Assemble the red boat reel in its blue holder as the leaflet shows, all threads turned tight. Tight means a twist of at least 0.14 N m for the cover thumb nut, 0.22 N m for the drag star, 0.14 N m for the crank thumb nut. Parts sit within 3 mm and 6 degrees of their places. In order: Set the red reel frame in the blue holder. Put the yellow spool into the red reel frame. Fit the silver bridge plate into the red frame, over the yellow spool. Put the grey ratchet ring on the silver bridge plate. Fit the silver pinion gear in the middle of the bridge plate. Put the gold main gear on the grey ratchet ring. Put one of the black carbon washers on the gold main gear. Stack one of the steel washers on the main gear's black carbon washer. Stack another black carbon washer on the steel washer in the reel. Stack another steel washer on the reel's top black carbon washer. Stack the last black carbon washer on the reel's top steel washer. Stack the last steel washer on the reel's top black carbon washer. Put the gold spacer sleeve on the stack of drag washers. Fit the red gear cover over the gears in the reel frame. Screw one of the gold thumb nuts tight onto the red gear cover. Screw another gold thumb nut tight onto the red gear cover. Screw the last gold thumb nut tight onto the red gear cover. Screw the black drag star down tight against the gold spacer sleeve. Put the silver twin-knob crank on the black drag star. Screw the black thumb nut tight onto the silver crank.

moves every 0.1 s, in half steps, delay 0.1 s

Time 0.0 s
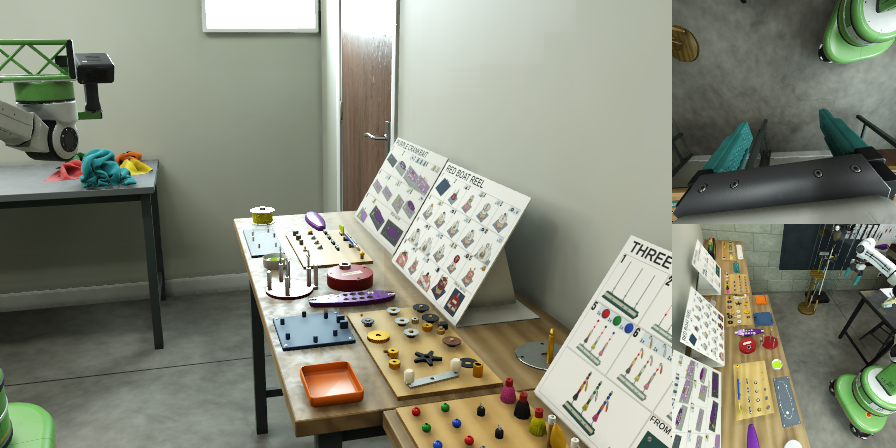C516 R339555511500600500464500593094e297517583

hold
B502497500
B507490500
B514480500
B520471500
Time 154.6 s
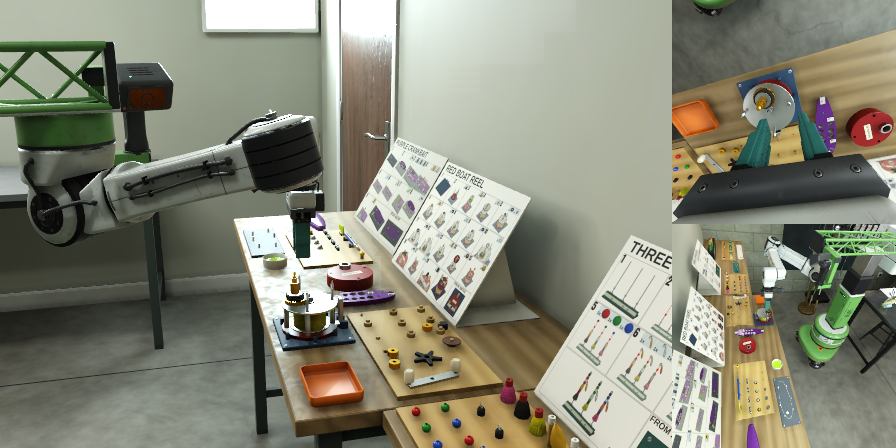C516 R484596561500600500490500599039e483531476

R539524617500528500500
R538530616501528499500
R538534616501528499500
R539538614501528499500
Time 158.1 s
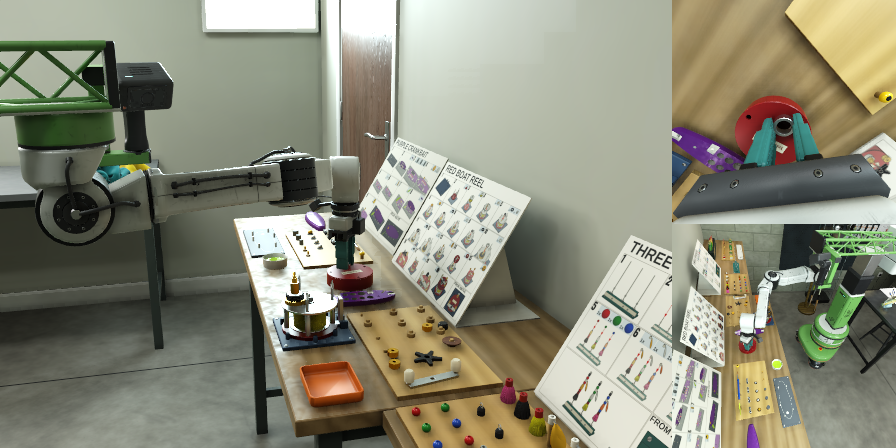C516 R505624622500600500540500592026e479553540

R498404496500498500500e501444493
R492396476499488499500e507432469
R481402447500472500500
R472420418499458501500
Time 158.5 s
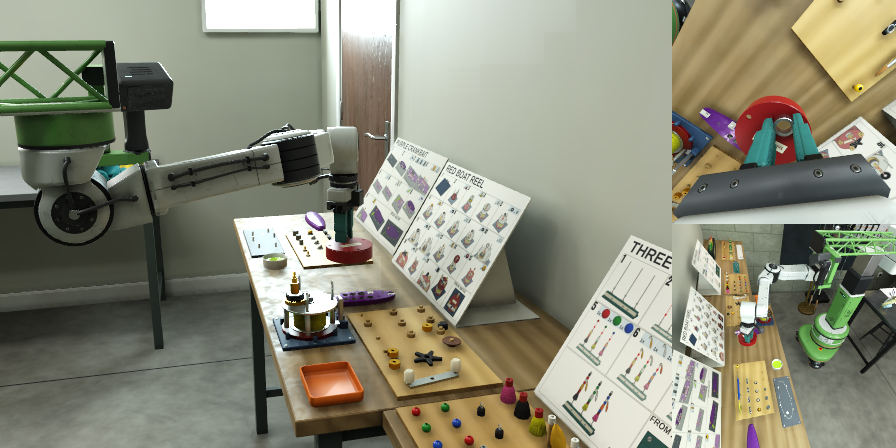C516 R504606619501600500535500594026e480544538

R467434400499450501500
R461448391499444501500e522458384
R461458386499440501500e514464380
R459466384499440501500e507474379
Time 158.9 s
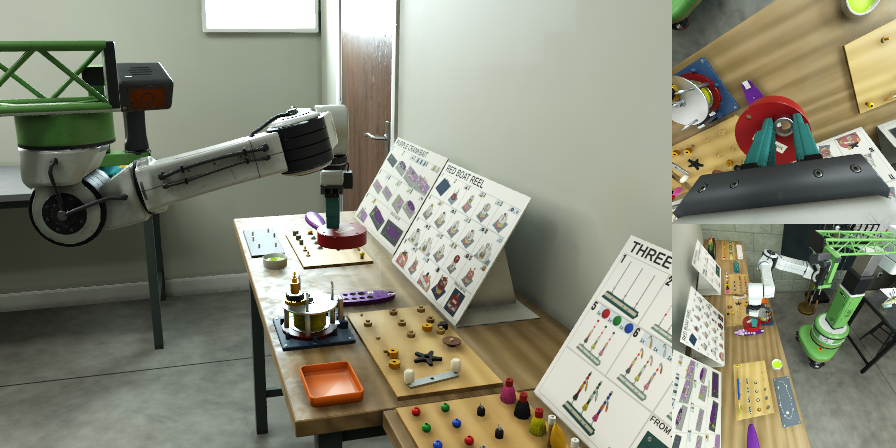C516 R496593595501600500493500600026e486532509

R459472381499438501500e502484380
R458478380499438501500e495490381
R458484380499438501500e489496382
R459492379499438501500e483508382
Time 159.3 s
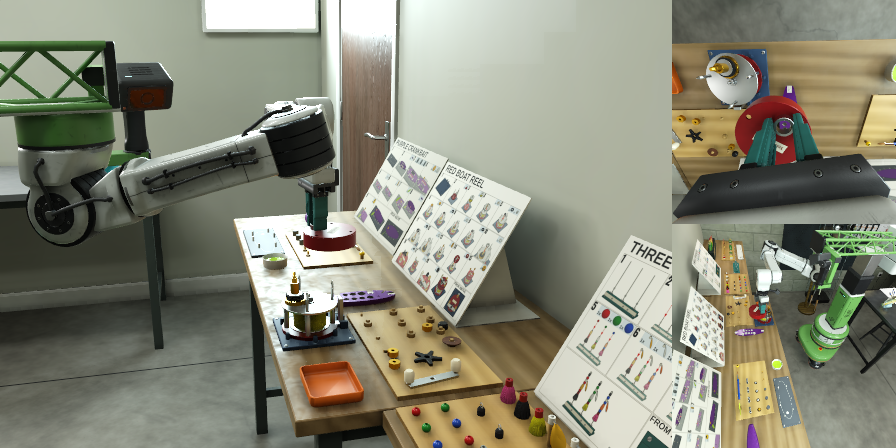C516 R487588571501600500451500587026e485530485

R458498380499438501500e476512384
R463510393499444501500
R471522414499454501500
R481536444499470501500
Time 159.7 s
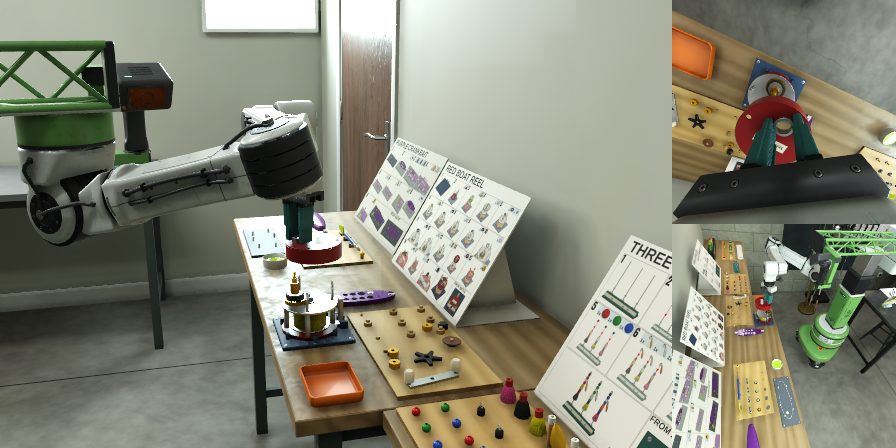C516 R480590549500600500422500562026e480534463

R489546474500486500500
R495544493
R500530500
R500516500
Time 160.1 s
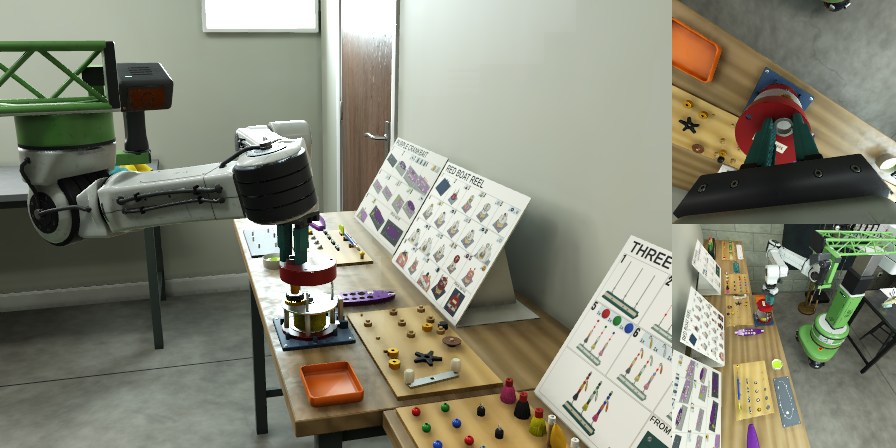C516 R479598546500600500418500557026e480540460

R500506500
hold
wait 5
R500500500
R501502501
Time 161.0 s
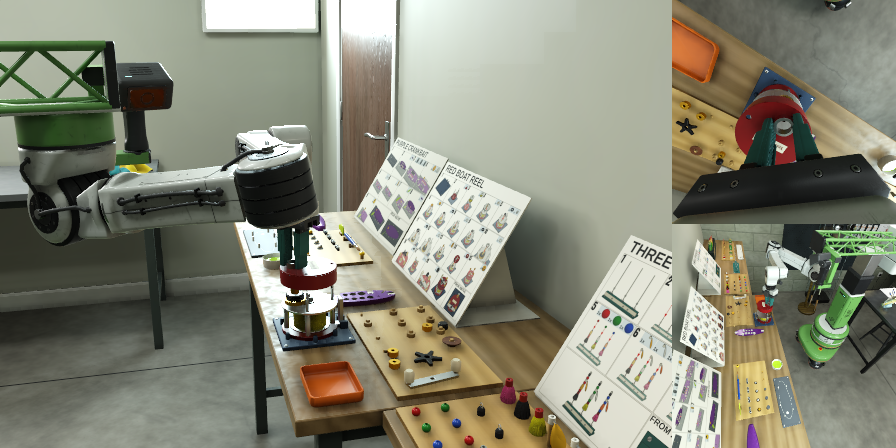C516 R479599546500600500418500557026e480541460

R501504501
R499506501
R499508501
R500510500
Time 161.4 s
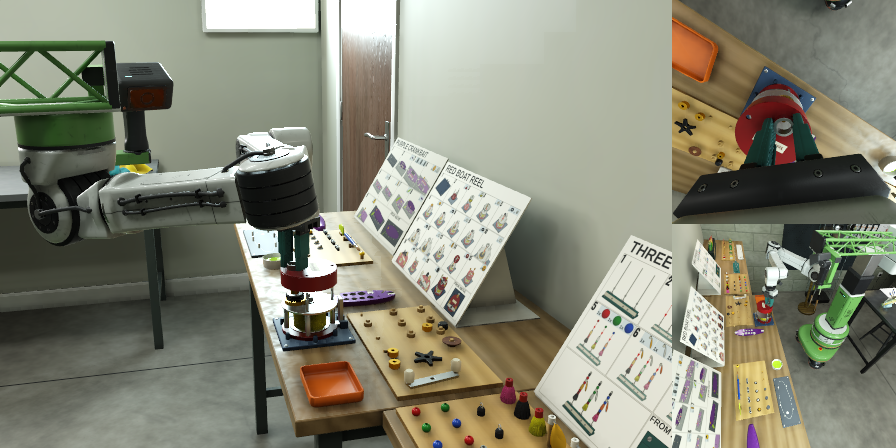C516 R479600546500600500418500557026e481542460

R500510500
R500510500
R500510500
R499510499
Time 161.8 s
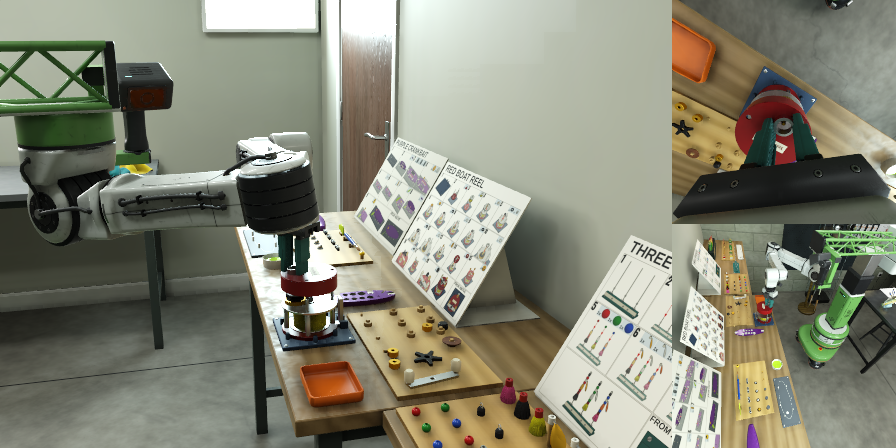C516 R479603546500600500418500557026e481543460

R499510499e500502500
R500510500
R500510500
R500510500
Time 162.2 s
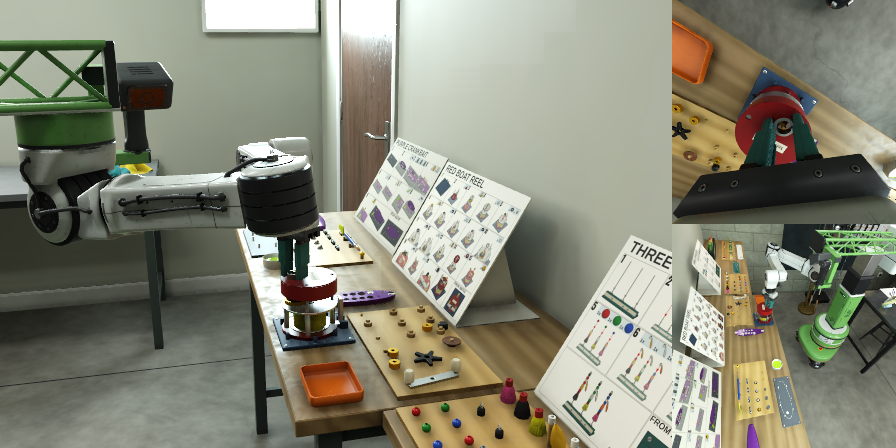C516 R479605546500600500418500557026e481544460

R500510500
R500510500
R500510500
R500510500
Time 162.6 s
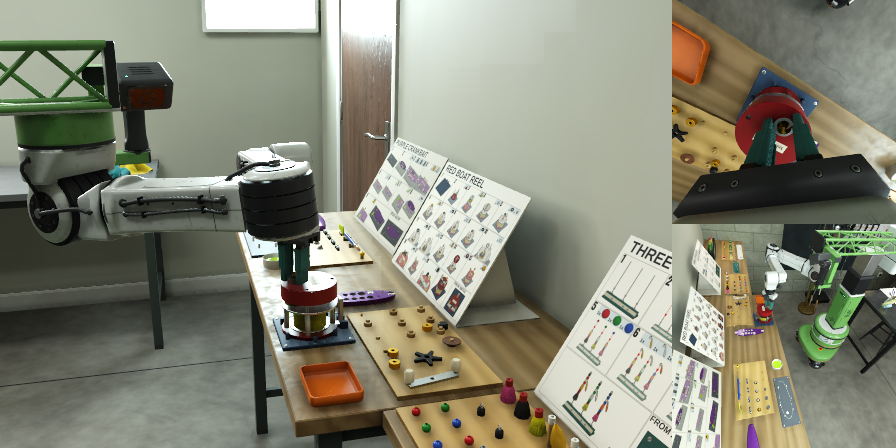C516 R479607546500600500418500557026e481546460

R500510500
R500510500
R500510500
R499510499
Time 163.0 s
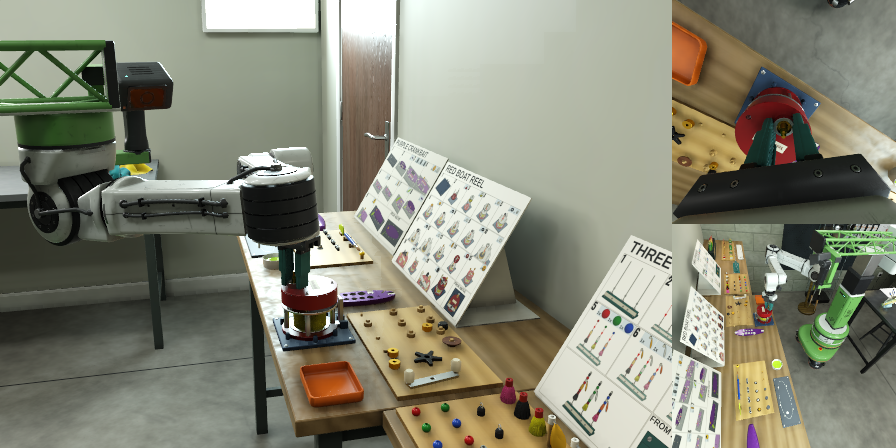C516 R479610546500600500418500557026e481547460

R499508499
hold
hold
R500498500
hold
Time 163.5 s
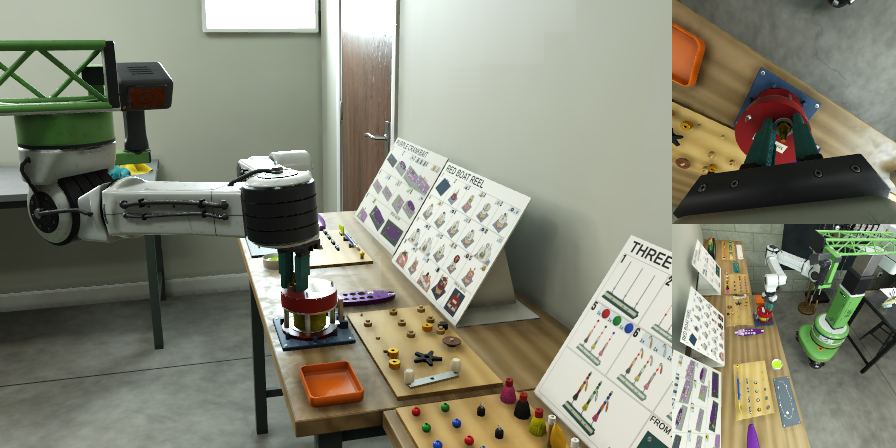C516 R479611546500600500418500557026e481548460

hold
hold
R500500500500500500510
R500500500500500500509
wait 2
R500500500
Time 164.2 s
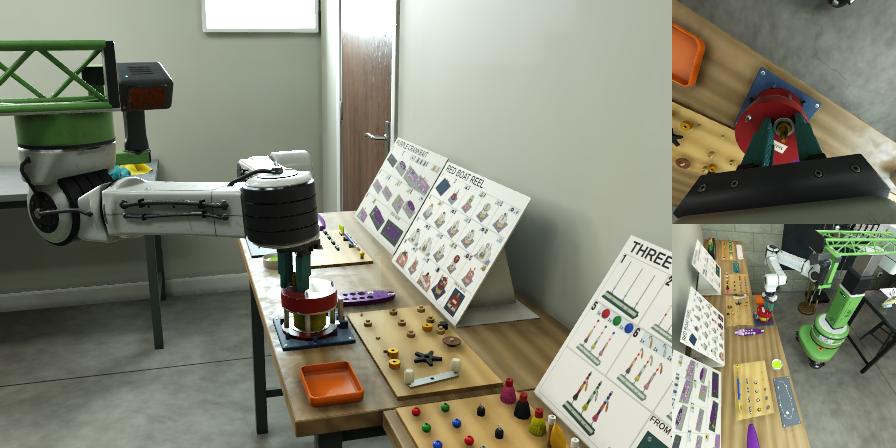C516 R479611546500600500418500557036e481548460

hold
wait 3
R500498500
R500488500
R500468500
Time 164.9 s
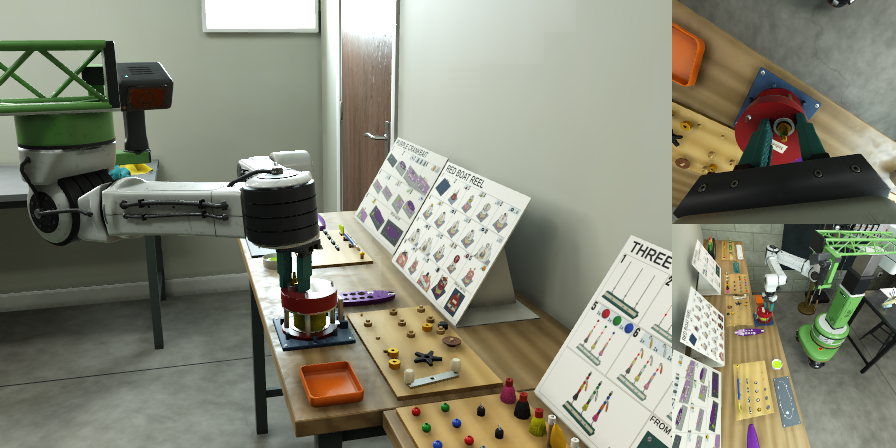C516 R479610546500600500418500557035e481548460

R500448500
R504436498500496500500
R517440499500486500500
R544460499500464500500
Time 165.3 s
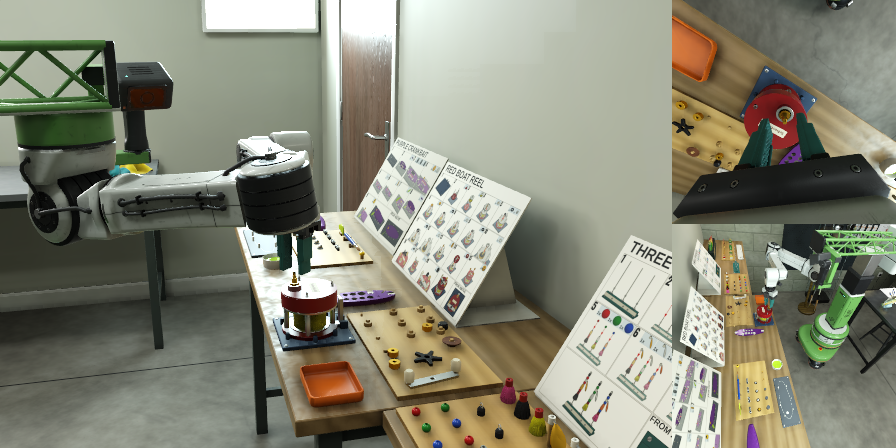C516 R481598546500600500416500554035e480541459

R572486498500442500500e503508506
R595508497500424500500e508526510
R607524495499416499500e511534515
R610536495499412499500e512540519
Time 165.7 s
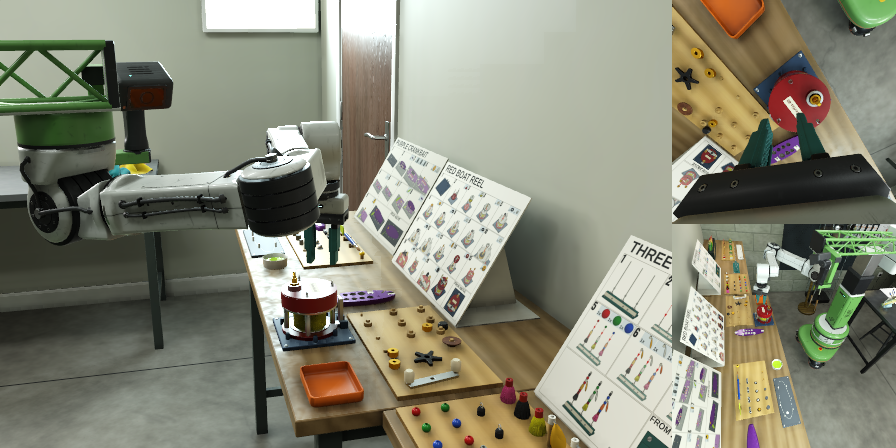C516 R499599545500600500400500507035e482546461

R609544494500412500500e512540522
R607548495500414500500e513534528
R605552495500416497500e513534531
R603554497500416497500e516534536
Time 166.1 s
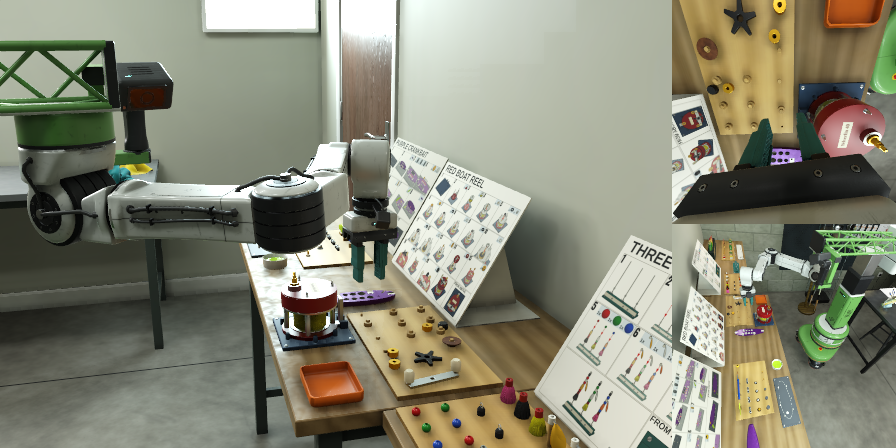C516 R521608544499600500414499448035e484553467

R600556497500420497500e512532541
R593560496501426499500e512530543
R579554496500438497500
R558544499500454497500
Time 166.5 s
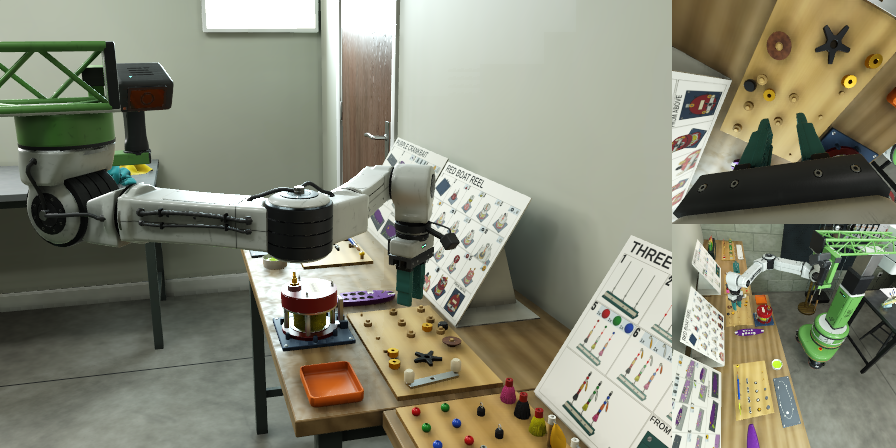C516 R540620543499600500452499412035e487559476

R535534500500470497500
R517522499501486499500
R507514501501494499500
hold
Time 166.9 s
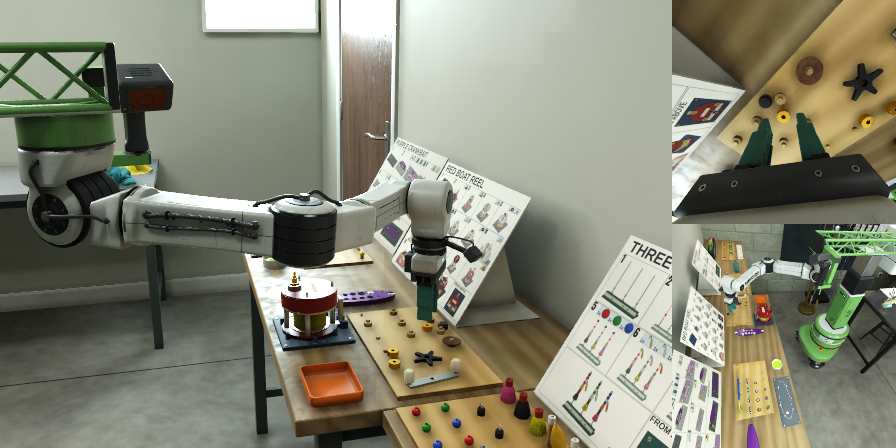C516 R545625544500600500465500406035e487562479

hold
hold
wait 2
R499518499500500500495
R499534499
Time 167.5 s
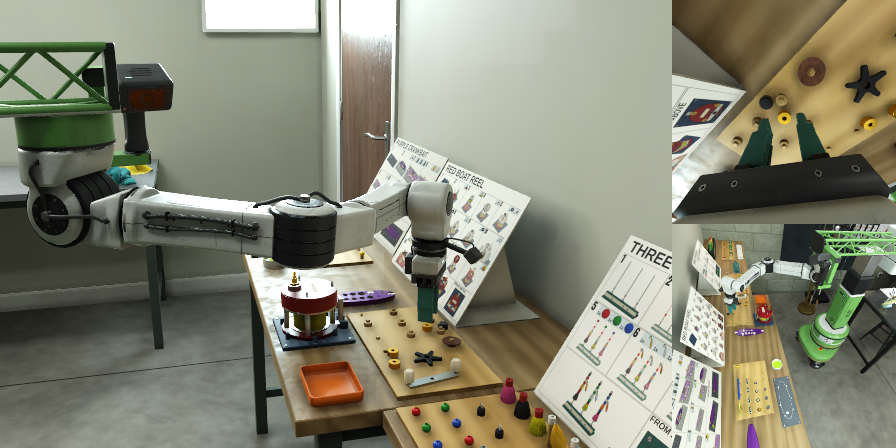C516 R545625544500600500465500406035e487563479

R499536499
R500524500
R500514500
hold
